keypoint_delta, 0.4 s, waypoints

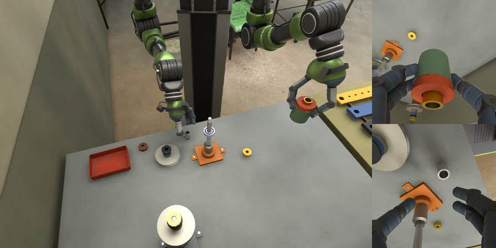R -29 679 515, 30 95 -8, 25 0 97, 55, tips 0 -36 145, 12 36 146, -12 35 146. L 318 494 435, -26 93 -28, 74 0 -68, 40, tips 0 29 145, 12 -29 146, -12 -28 146. Base. Camera 776, -4 78 62, 100 6 0

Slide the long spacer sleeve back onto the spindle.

R483533526518491489524491497t500500500i500500500m500500500 L500499500489499510511499490t500466486i500531487m500528490 B500500500
